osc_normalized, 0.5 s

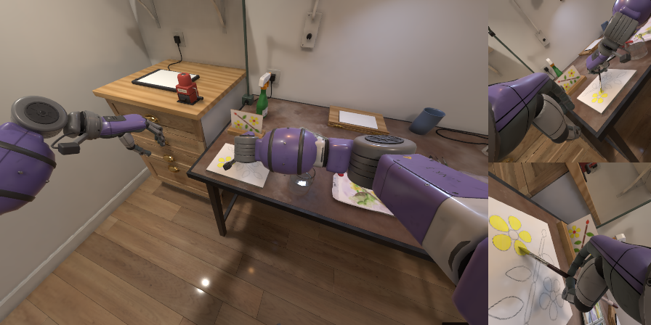R 646 -195 60, 19 -45 -87, 98 4 19, 0, tips 17 37 106, 19 54 108, 6 45 63, -10 43 56. L 619 131 189, 13 -25 -96, -45 85 -28, 32, tips 15 -23 124, 21 -70 126, 4 -70 125, -13 -71 122. Base. Camera 176 -22 522, 66 -19 -72, -28 -96 0

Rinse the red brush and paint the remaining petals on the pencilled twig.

[-0.001, 0.006, 0.157, 0.000, 0.000, 0.000, 1.00, 0.000, 0.000, 0.000, 0.000, 0.000, 0.000, 0.000, 0.000, 0.000, 0.000, 0.000, 0.000, 0.000, 0.000, 0.000, 0.000, 0.000, 0.000, 0.34, 0.000, 0.000, 0.000, 0.000, 0.000, 0.000, 0.000, 0.000, 0.000, 0.000, 0.000, 0.000, 0.000, 0.000, 0.000]
